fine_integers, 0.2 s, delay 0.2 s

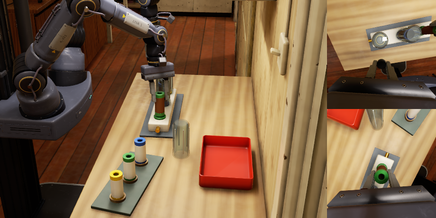R 482 -82 125, 8 -18 -98, -89 -46 1, 34. L 416 134 211, 0 0 -100, -26 -97 0, 26. Base. Camera 700 -1549 839, -12 88 -46, 99 13 -1
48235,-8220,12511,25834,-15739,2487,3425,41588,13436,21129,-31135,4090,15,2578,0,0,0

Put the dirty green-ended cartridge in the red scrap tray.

48195,-8196,13506,20360,-21910,2016,0,41584,13433,21099,-31127,4089,17,0,11,-7,-2
